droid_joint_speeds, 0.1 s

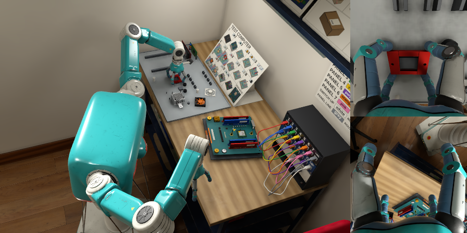R joints 123 66 -82 114 -55 92 149, 367 -177 242, 0 -1 -100, -24 97 -1, 126, tips 0 -73 123, 72 0 123, 0 72 123, -72 0 123. L joints 67 126 -94 103 -69 61 -34, 246 656 21, 1 1 -100, 94 -33 0, 74, tips 0 44 123, 44 0 123, 0 -44 123, -44 0 123. Torso joints 315. Base. Camera 312 -854 1326, -2 68 -73, 99 10 5

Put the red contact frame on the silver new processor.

[0.00, 0.00, 0.00, 0.00, 0.00, 0.00, 0.00, 0.00, 0.000, 0.000, 0.000, 0.000, 0.000, 0.000, 0.000, 0.000, 0.000, 0.000, 0.000, 0.000, 0.00, 0.00, 0.00, 0.00, 0.00, 0.00, 0.00, 0.58, 0.000, -0.110, -0.029, -0.182, 0.000, -0.047, 0.000, 0.182, -0.048, 0.173, 0.000, -0.047, 0.000, 0.000, 0.000, 0.00]
